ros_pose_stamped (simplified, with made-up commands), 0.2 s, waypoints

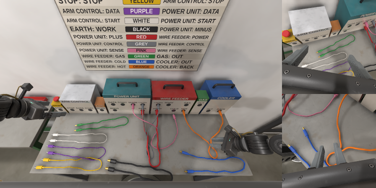R 343 -406 111, 29 40 -87, 82 -58 1, 26. L 440 415 315, 50 -28 -82, -48 -88 0, 110. Base. Head 0 51. Camera 126 0 820, 62 0 -78, 0 -100 0
right_pose: {position: {x: 0.3427, y: -0.4063, z: 0.1108}, orientation: {x: -0.858, y: -0.444, z: -0.231, w: 0.115}}
right_gripper: {position: 0.0262}
left_pose: {position: {x: 0.4398, y: 0.4153, z: 0.3150}, orientation: {x: 0.924, y: -0.237, z: 0.290, w: 0.075}}
left_gripper: {position: 0.1100}
base: {forward: 0.0000, left: 0.0000, turn_left: 0.000}
head: {pan: -0.001, tilt: 0.897}

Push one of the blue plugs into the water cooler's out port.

right_pose: {position: {x: 0.3119, y: -0.3786, z: 0.1056}, orientation: {x: -0.819, y: -0.513, z: -0.219, w: 0.137}}
left_pose: {position: {x: 0.4399, y: 0.4152, z: 0.3150}, orientation: {x: 0.924, y: -0.237, z: 0.290, w: 0.075}}
head: {pan: -0.001, tilt: 0.896}
